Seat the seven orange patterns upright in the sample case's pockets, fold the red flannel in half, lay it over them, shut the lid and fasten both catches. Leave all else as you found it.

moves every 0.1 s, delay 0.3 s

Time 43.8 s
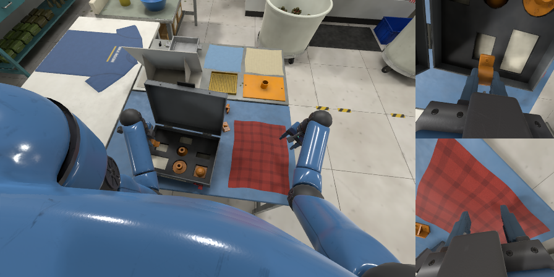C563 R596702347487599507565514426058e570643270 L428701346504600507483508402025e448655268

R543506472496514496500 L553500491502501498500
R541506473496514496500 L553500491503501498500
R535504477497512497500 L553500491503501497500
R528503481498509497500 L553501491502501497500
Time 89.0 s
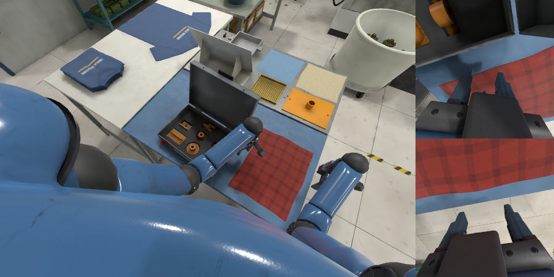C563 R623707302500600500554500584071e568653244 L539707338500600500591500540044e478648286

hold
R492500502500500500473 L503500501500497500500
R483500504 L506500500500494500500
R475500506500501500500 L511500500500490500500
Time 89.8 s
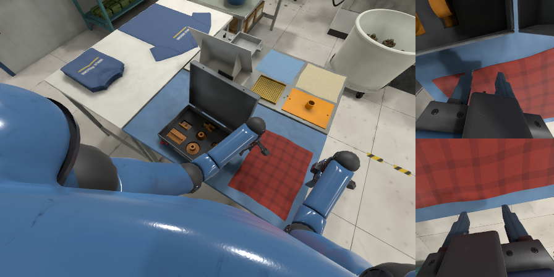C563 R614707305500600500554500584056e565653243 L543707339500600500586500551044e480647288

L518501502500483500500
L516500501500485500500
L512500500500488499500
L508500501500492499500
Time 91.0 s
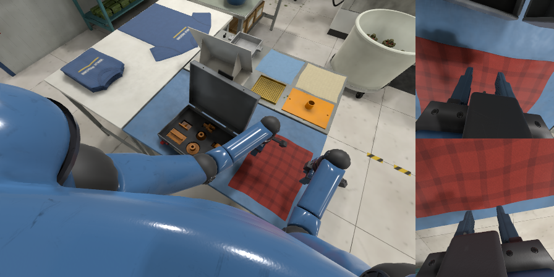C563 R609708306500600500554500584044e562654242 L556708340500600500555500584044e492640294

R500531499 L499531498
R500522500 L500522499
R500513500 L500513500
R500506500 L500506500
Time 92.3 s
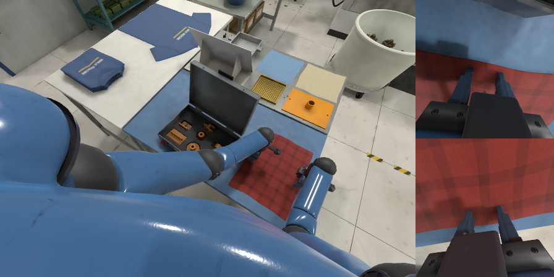C563 R609725306501600500554499584044e562654242 L556726339500600501554499584044e496636296

R499502500500500500490 L500502500500500500490
R500502499500500500490 L500502500500500500490
R500502499500500500491
R500502500500500500493 L499502499500500500490
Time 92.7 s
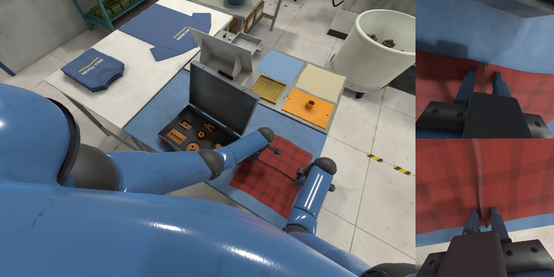C563 R609725306501600500554500584024e562654242 L556726339500600501554500584034e496636296

R500502500 L499502499500500500490
R500502500500500501495 L500502500500500500492
L500502500499500500493
L500502500499500500495
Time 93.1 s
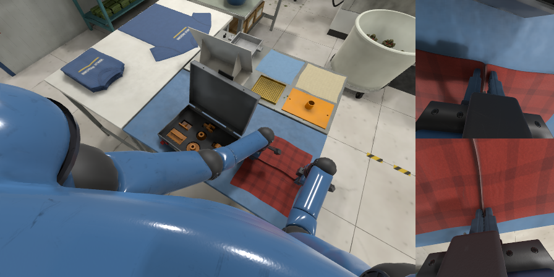C563 R609725306501600500554499584006e562654242 L556726339500600501554499584015e496636296

L500502500500500500500
hold
hold
hold
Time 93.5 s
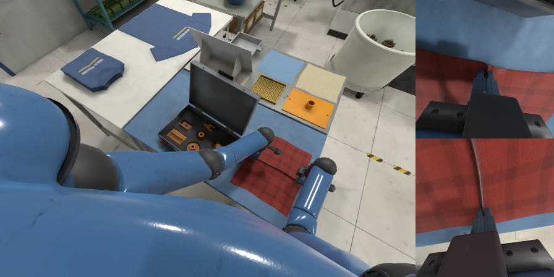C563 R609725306500600500554500584002e562654242 L556726339500600500554500584006e496636296

hold
hold
R500494500 L499494500
R500484500 L499484500
R500471500501500499500 L500471500501500499500
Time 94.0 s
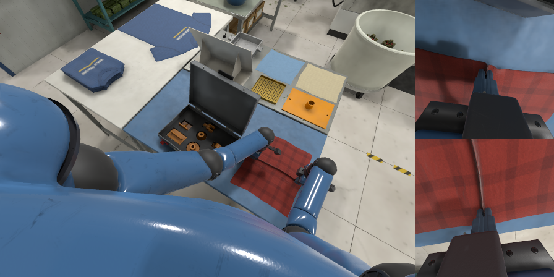C563 R609725306500600500554500584002e562654242 L556726339500600501554499584002e496636296

R499461500503500497500 L499461500503500498500
R497456500507500495500 L498456500507500496500
R497455500510500493500 L497455500511500493500
R497457500512499492500 L497457500513500492500
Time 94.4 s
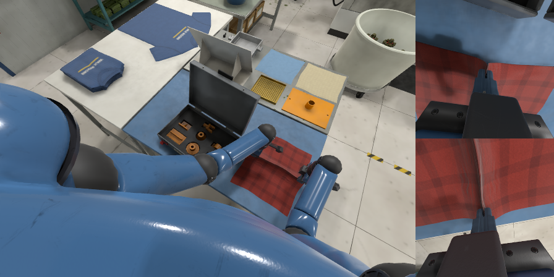C563 R609716305502600502554498584002e561654240 L556716339502600502554498584002e492639293

R497458501513499492500 L497458501513500492500
R497459502514500491500 L497458502514500491500
R496459504515500490500 L496459503514500491500
R490458507514500491500 L491459507514500491500
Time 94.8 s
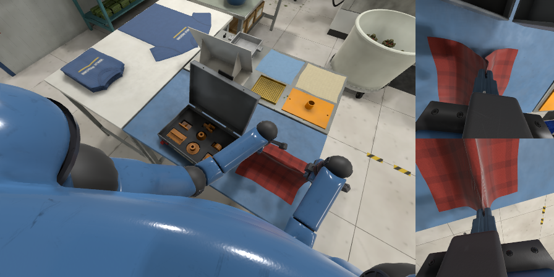C563 R608697306512598518553479582002e556655233 L555697339512598518553478582002e483647286

R483458511513501492500 L484458512513500492500
R477462515511501493500 L477461516511501493500
R473466517509500494500 L474466519510501494500
R474471517507500495500 L475472519508500495500
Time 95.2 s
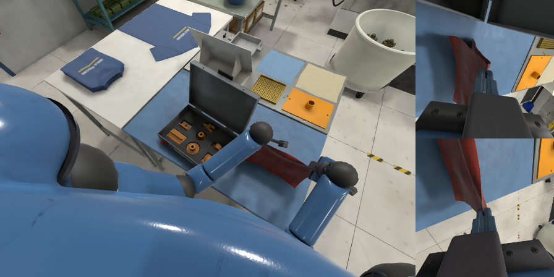C563 R604678308525589538548455575002e549655225 L552678342525589538548455575002e474651279

R478478515506501496500 L479477516506500496500
R485485511504501498500 L485484511504500498500
R491491506503500499500 L491491506502500499500
R496495502 L496496503
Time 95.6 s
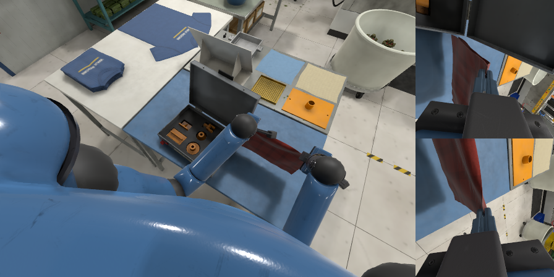C563 R593664315533581548544441568002e549655221 L541664349533581549544441568002e467653276

L500498501501500500500
hold
L500500499
hold
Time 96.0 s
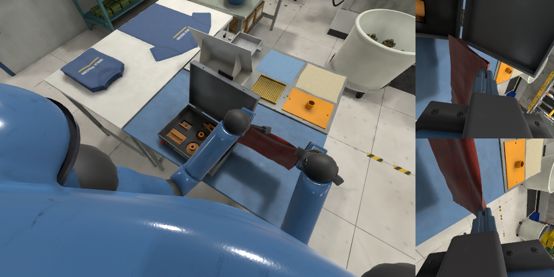C563 R589660317535579551544438565002e550655222 L537660352534579551544439566002e465654276

hold
R500500500
hold
hold
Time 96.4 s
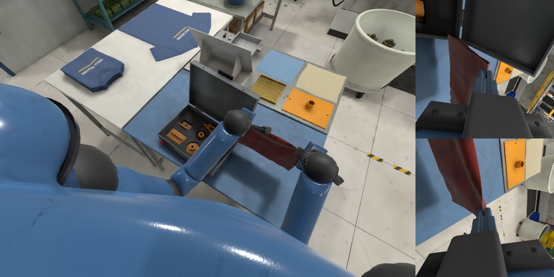C563 R589660317534579551544438565002e550655222 L537660351534579552544438565002e465654276

hold
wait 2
R493500504 L493500504
R484500508 L484500510500501500500
R472500514 L473500516
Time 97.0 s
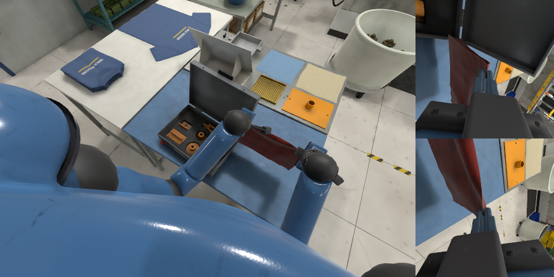C563 R589660317534579551544438565002e550655222 L537660351534579552544438565002e465654276

R462499520499501500500 L464500521
R458499522 L459500523500501500500
R458500522500501501500 L459500524
R459501522500501501500 L460500525499501501500
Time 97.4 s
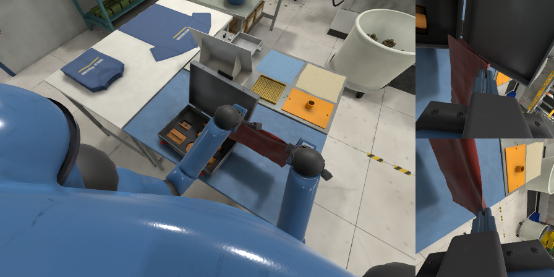C563 R580660322535579551544438565002e551655224 L528660357535579551544438565002e462654276

R460500523 L461500525
R461501524 L463501526
R463502526499501501500 L464501528500501500500
R464502528 L465502530
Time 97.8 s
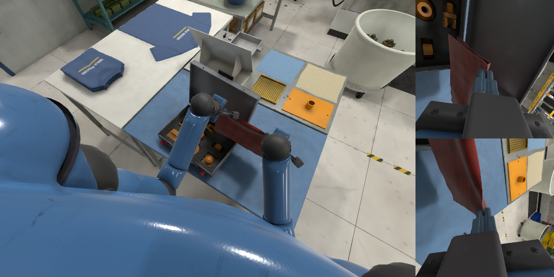C563 R562660332536579549546439565002e551655234 L510660367535580549546439565002e458654277

R466502528500501500500 L467503530500501501500
R468502529500501500500 L469503531
R469503531 L471503532
R471504531500500501500 L472503533500501500500
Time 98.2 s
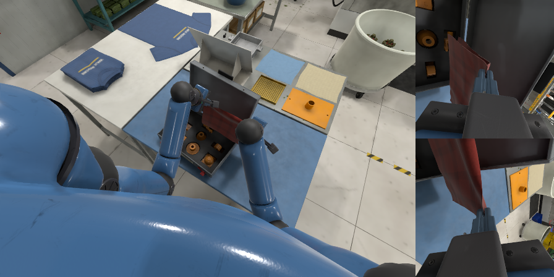C563 R545661343536580548547440565002e546653247 L494661380536580548547440565002e456653283

R472504530500501501500 L473504533499501501500
R474507526499501501500 L475507528
R477511519498500502500 L478512520498500502500
R482519505497500503500 L482519505497500503500
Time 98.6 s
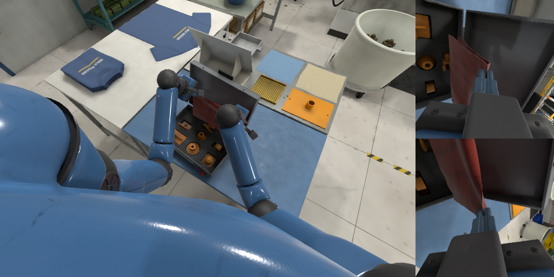C563 R531663357536580547548441565002e539649260 L481663394536580547548441564002e453651293

R487525492495500504500 L487524492496500504500
R489527484494500505500 L488526484494500505500
R487525481493500506500 L487525481493500506500
R485525480492500507500 L486526479492500506500
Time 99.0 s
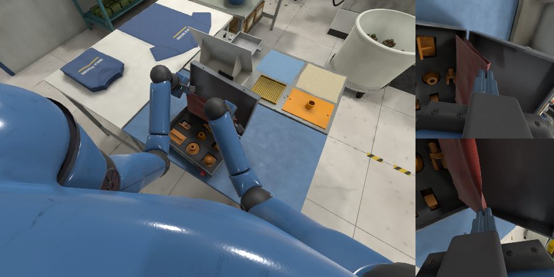C563 R522670362534584543550445567002e534644267 L472670400533584544550445567002e451648299

R484525479492500507500 L484525480492500506500
R484525479492500506500 L484525480492500507500
R484524480492500506500 L484525479492500507500
R485524479492500506500 L484524479492500506500
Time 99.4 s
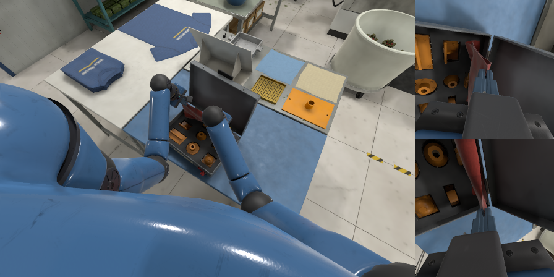C563 R516682355526591533555458572002e534646266 L466682392526590534554457572002e450650296

R485524479492500506500 L484524479491500506500
R484524479492500507500 L484524479492500506500
R484524479492500507500 L484524479492500506500
R484525479492500506500 L484525479492500507500
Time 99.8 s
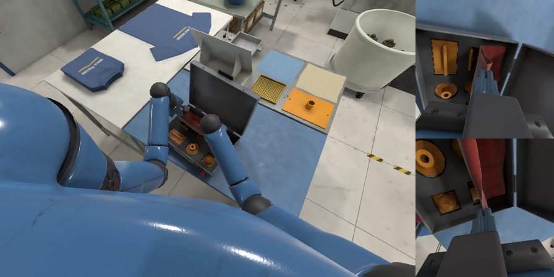C563 R509693345518596522558472576002e534647262 L459693383517596522558472576002e450651291

R484524480492500506500 L485524480492500507500
R485523480492500506500 L485523481492500506500
R487521482493500506500 L486521482493500505500
R490516486495500505500 L490516486495500504500
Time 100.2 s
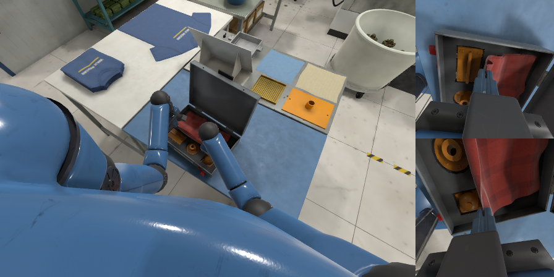C563 R502704336509599510560487579002e535648260 L452704373508599510560487579002e449652288

R494509491497500503500 L494509491497500503500
R497504496 L497504496
hold
hold
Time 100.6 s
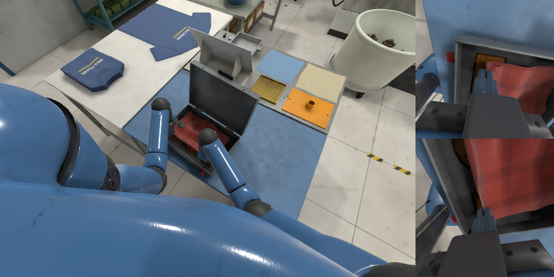C563 R497712329501600501561499580002e535648259 L447713367501600501560499580002e449653286

hold
hold
hold
R500499500499500500522 L500500500500500500522
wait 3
